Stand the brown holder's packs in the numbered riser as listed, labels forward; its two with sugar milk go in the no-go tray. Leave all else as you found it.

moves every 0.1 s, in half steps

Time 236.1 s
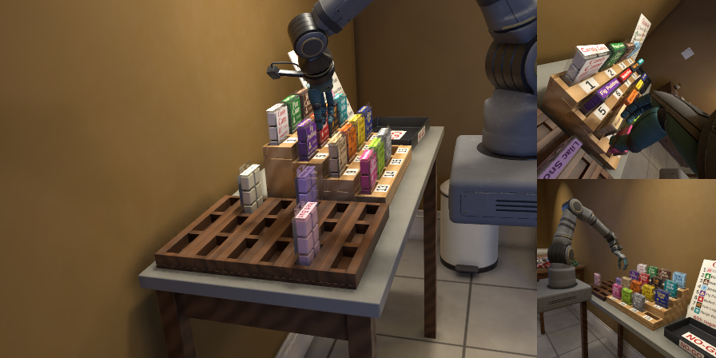C519 R522572538500600500529500596033t513516605i518562605m503562605e582485495

R441506426498436499500
R440504428500436500500
R440506428500436500500
R440506428499436502500
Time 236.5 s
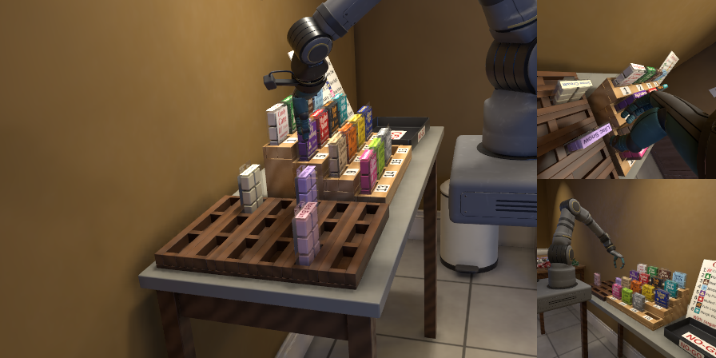C519 R511573524501600500489500599033t513516605i518562605m503562605e583485492

R441508426498436501500
R442508429498436501500
R442508429500436500500
R442510431500434500500
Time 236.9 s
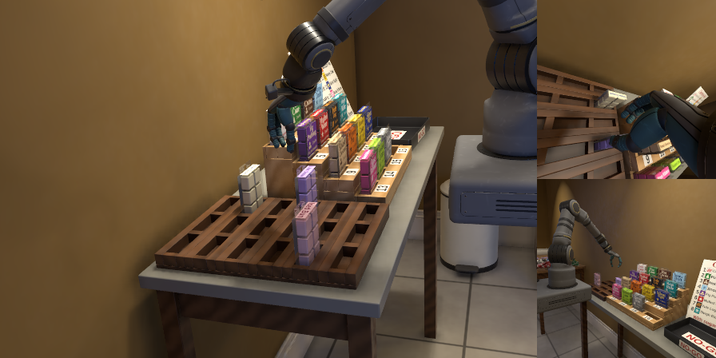C519 R501574510501600500451500587033t513516605i518562605m503562605e583486490

R442512431500434500500
R445514436498434501500
R455520444498436501500
R464524455498442501500
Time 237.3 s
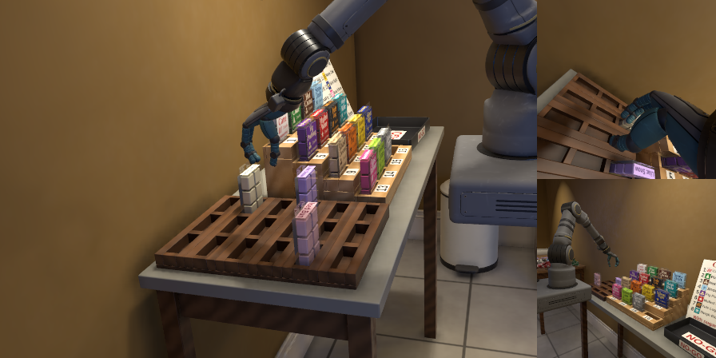C519 R491577498501600500420500560033t513516605i518562605m503562605e579488490

R480530474498452499500
R490530489498464499500
R498522501499478502500
R501510504
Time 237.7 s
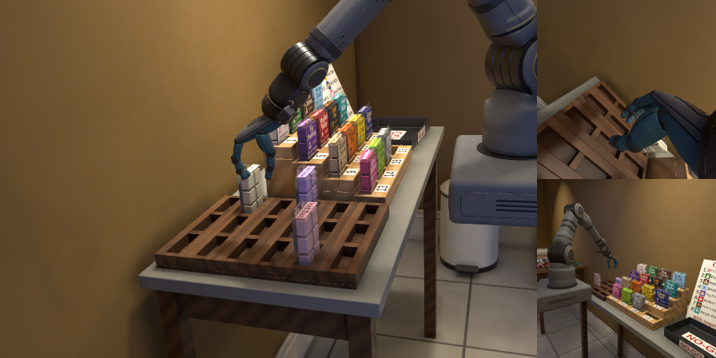C519 R488582494501600500407501538033t513516605i518562605m503562605e577489492

hold
hold
hold
B499496500
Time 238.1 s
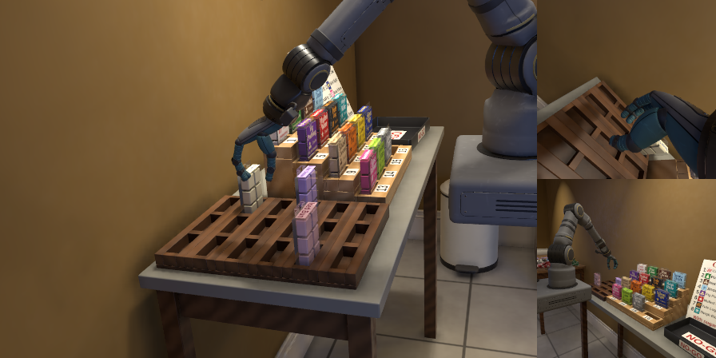C519 R488583495500600500407500537033t513516605i518562605m503562605e577489491

B496486500
B491471500
R504498507498500499500 B487457500
B485449500
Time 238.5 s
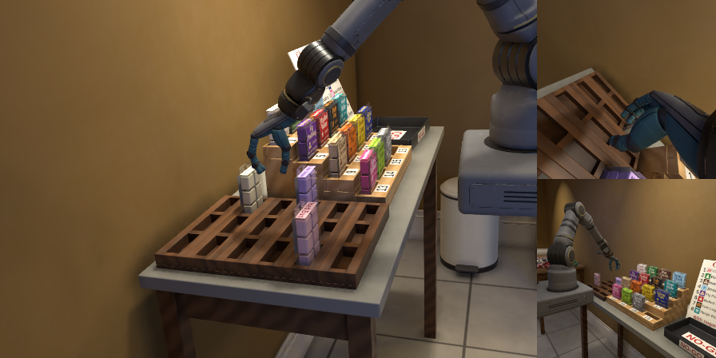C519 R497583506500600500407500537033t513516605i518562605m503562605e584489501

R501498502 B485446500
B485448500
B487455501
B490467501
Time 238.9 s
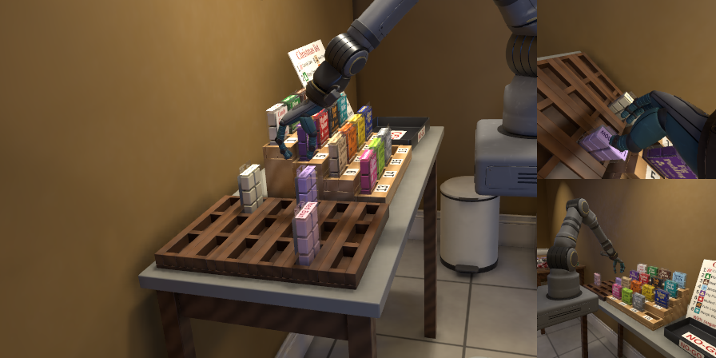C519 R510582524500600499407500537033t513516605i518562605m503562605e597489520

B495481500
hold
hold
hold
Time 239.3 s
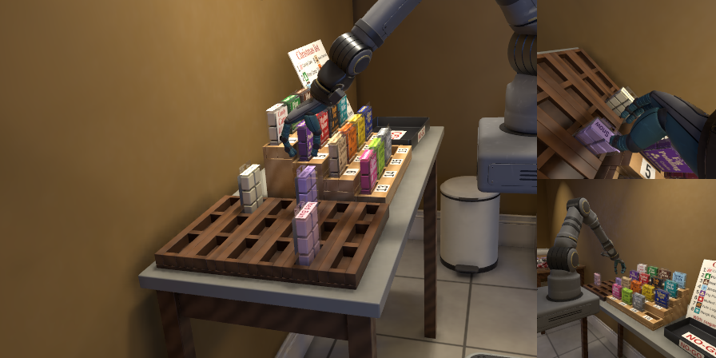C519 R511583526500600500407500537033t513516605i518562605m503562605e600489524

hold
hold
hold
hold
R501512504
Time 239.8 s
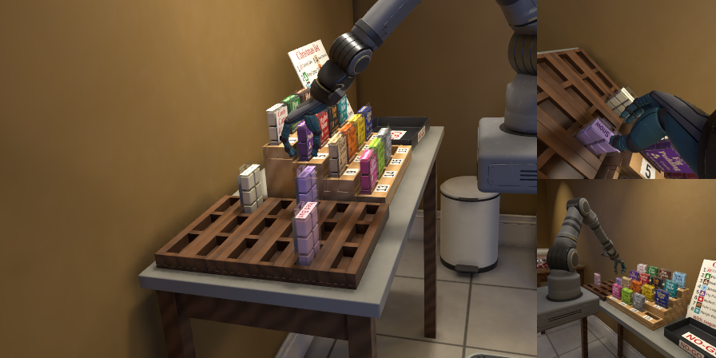C519 R511583526500600500407500537033t513516605i518562605m503562605e600489524

R504528507
R505550505
R503562505
R501562502
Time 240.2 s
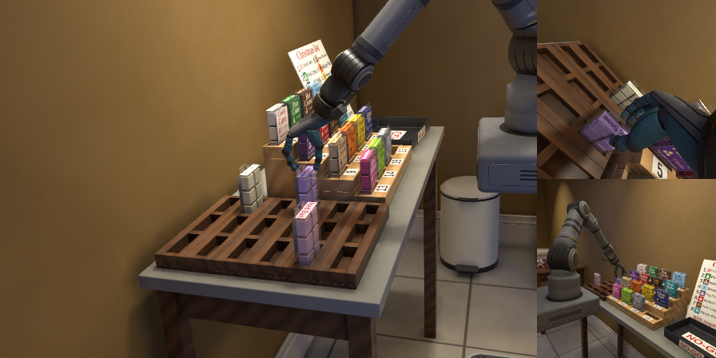C519 R512592527501600500407501537033t513516605i518562605m503562605e596492521

R499552502
R499532502
hold
hold
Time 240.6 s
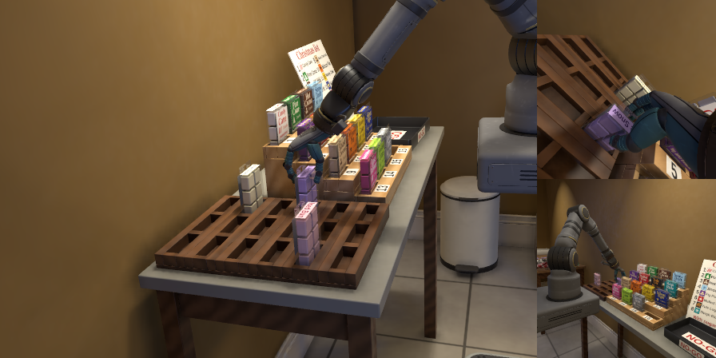C519 R512597527500600500407500537033t513516605i518562605m503562605e593496517

hold
Rt500504500i500498500m500497500
Rt500510500i500492500m500492500
Rt500512500i500489500m500488500
Rt500504500i500498500m500499500
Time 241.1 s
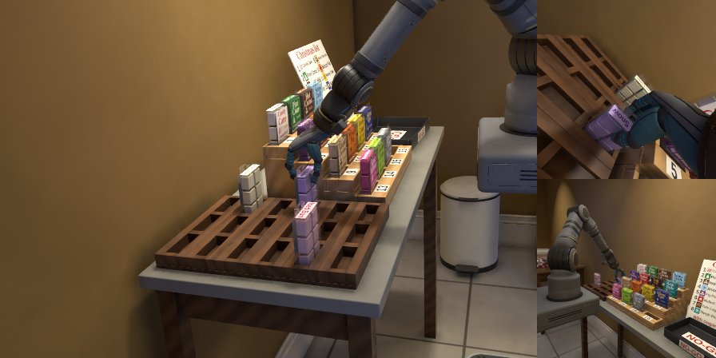C519 R512597527500600500407500537021t513522605i518556606m503556606e593496517

Rt500507498i500497499m500499499
Rt501513496i500495498m500499498
R501496502t501514496i499493498m500496498
R501476502t501514496i499491497m500494498
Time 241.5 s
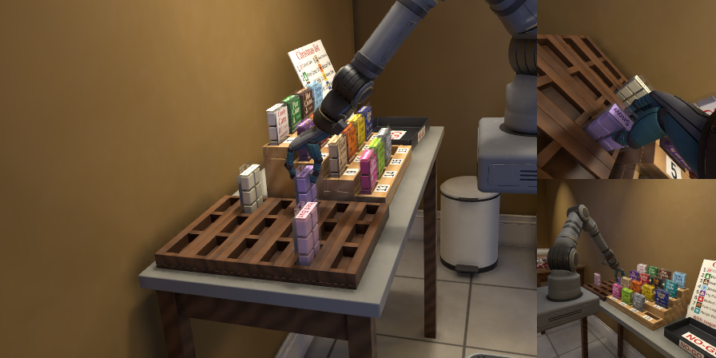C519 R512597527500600500407500537020t513524604i518557605m503557605e593496517

R502452501500504500500t501513496
R500424500500516500500
R500406500500528500500i500491498
R499394502498540499500
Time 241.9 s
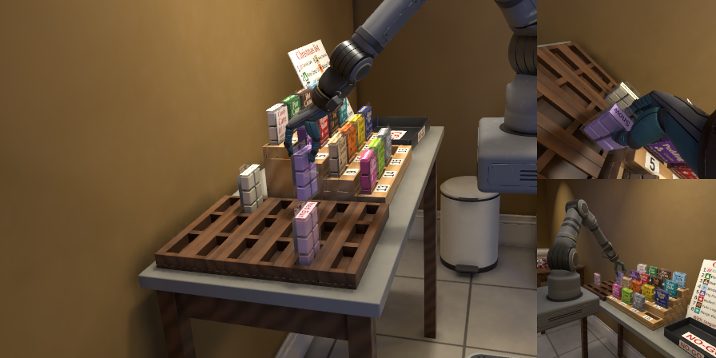C519 R512583527500600500412500547020t513524604i517556605m503557605e598491520

R501392502498546499500
R508392502496552499500
R514398504496556499500
R523408506496562499500
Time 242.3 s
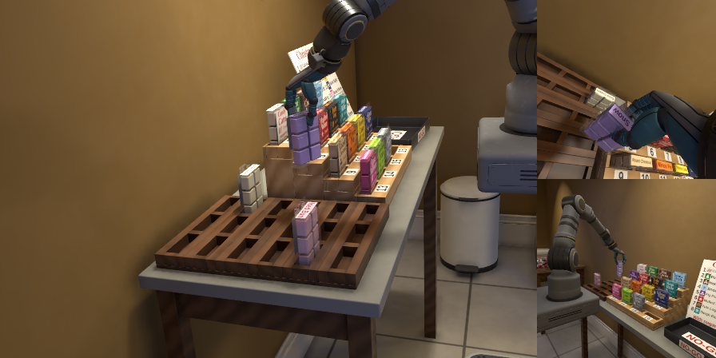C519 R513564527500600497432502573020t513524604i518556605m503557605e605487522

R533418509498566499500
R544430514498570499500
R554442516498574499500
R561456518498576501500
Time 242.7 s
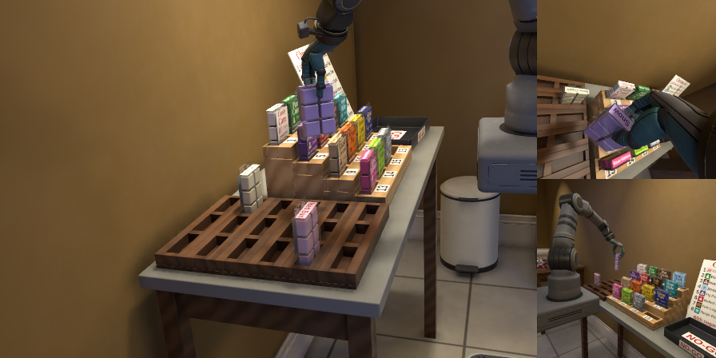C519 R522552529498600495470504595020t513524604i518556605m503557605e608485521

R565464521498576501500
R568474531498574501500
R570480541498572501500
R568486555498570501500
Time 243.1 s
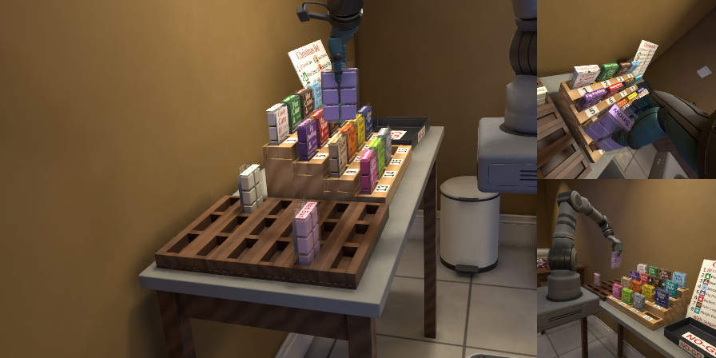C519 R534547534494600495515506599020t513524604i518556605m503557605e611484522

R565490567498568501500
R562494577498564501500
R561496582499560502500
R558500586499558502500
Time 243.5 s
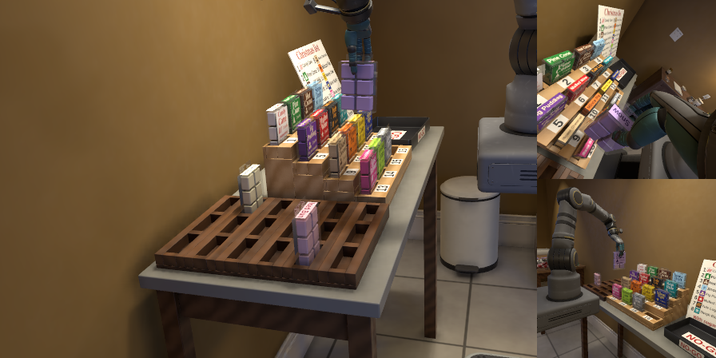C519 R545546548491600497552508585020t513524604i518556605m503557605e614482527

R556500592499556502500
R553502595499554502500
R553504597499550502500
R550506598499548502500
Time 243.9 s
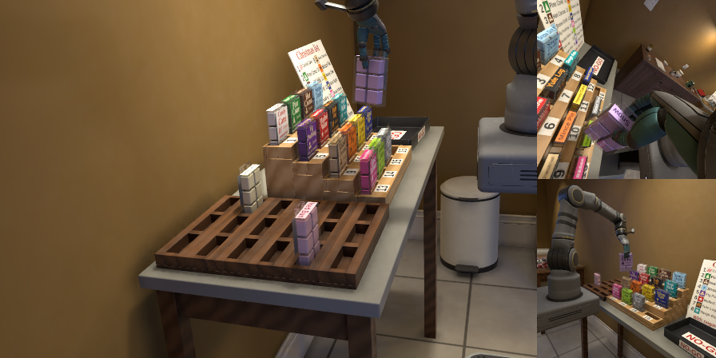C519 R554547565489599499577509563020t513524604i518556605m503557605e616481531

R550508600499548502500
R547508602501548502500
R547512602501546502500
R548516600501546502500
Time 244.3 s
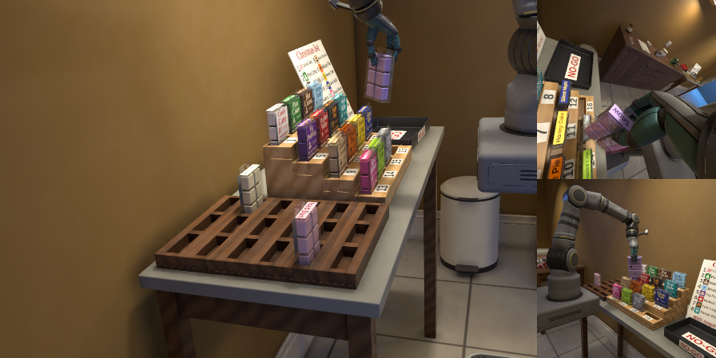C519 R563549583488599503592511537020t513524604i518556605m503557605e614482534

R547520597501548504500
R545526597501550504500t500513497
R542536592501550502500
R539550585501550502500
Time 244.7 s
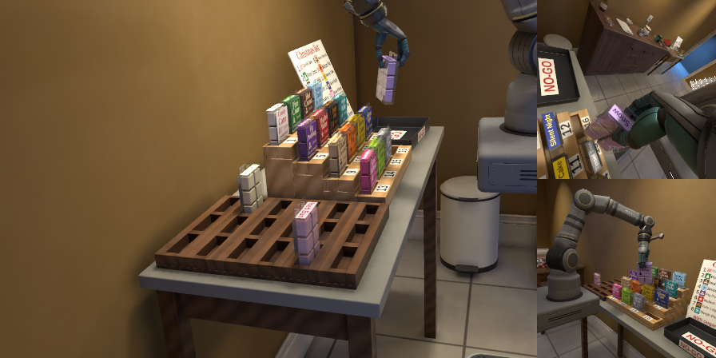C519 R571554601487599507599512507020t512523605i518556605m503556605e606485538

R534564573503550503500
R525582554503548503500
R514598533504542501500
R505606514502536501500
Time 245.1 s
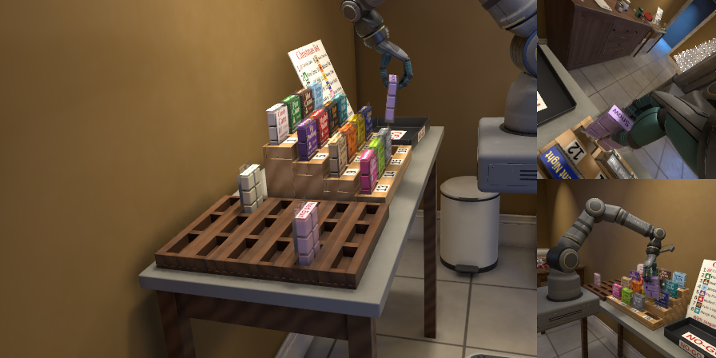C519 R575570610489599512597514478020t512523605i518556605m503556605e595492545

R501604504500532500500
R500586500499524502500
R500564500500516500500
R500536500
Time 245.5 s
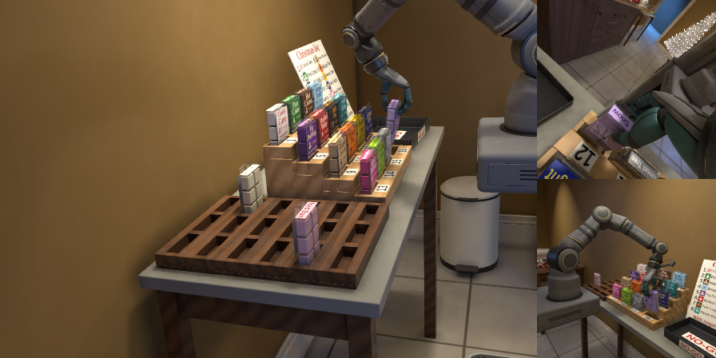C519 R575585610491599513593513465020t512523605i518556605m503556605e588500549

hold
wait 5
R500498500
hold
hold
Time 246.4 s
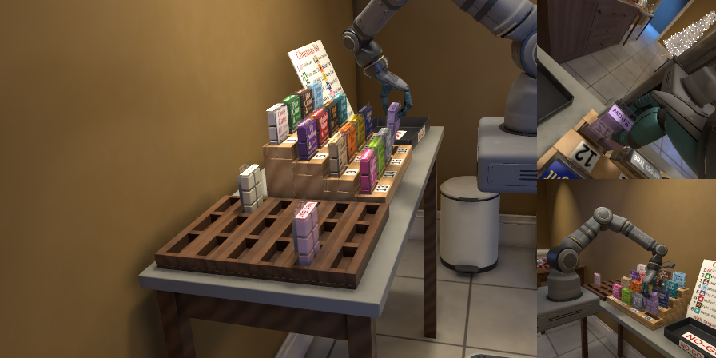C519 R575586610491599514592513464020t512523605i518556605m503556605e587501549

R499506502
R498514506502502501500
R498516506
R499512502
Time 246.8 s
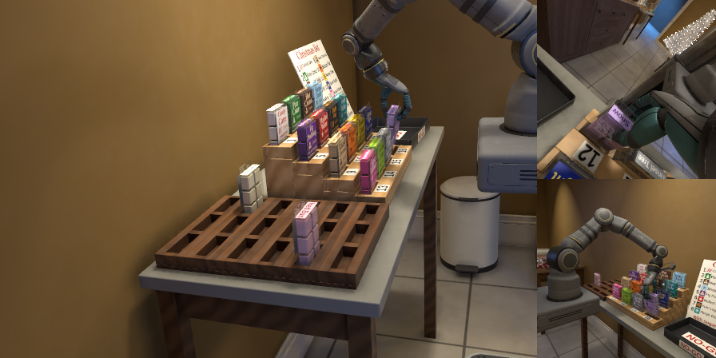C519 R575588611491599514592514464020t512523605i518556605m503556605e586502550

R503508497
R505506495
R503506495
R499508496
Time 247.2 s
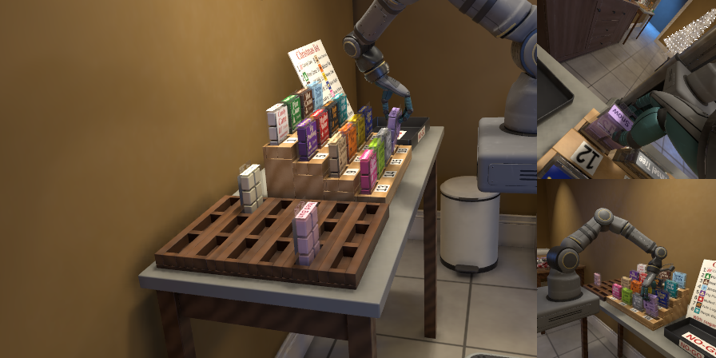C519 R576590610491598515592514464020t512523605i518556605m503556605e586502549

R493514504493500496500
R491518512488500493500
R489524520482500489500
R489524518484500490500
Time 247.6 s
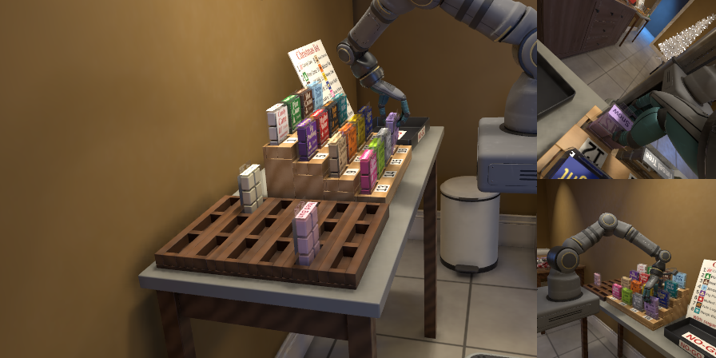C519 R574593612496600507593507463020t512523605i518556605m503556605e583507553

R492522514486500490500t502514496m501496499
R494518509491500494500
hold
R499504502
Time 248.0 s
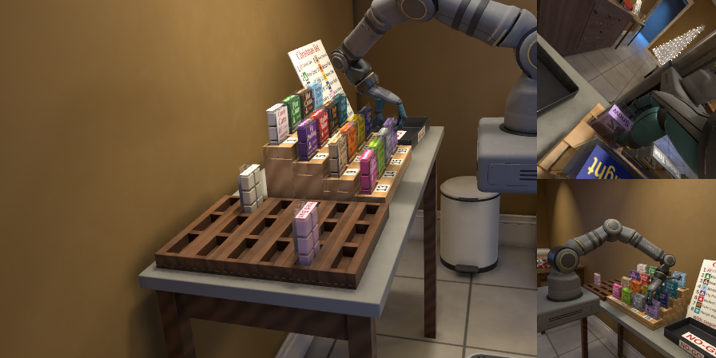C519 R573596613500600502593501463020t513523605i518556605m504557605e581514558

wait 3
Rt501507498i500496499m500498499
R500498500t499500500i500499500m500499500
Rt500499500i500501500m500501500
R500496500t500499500i500502500m500502500
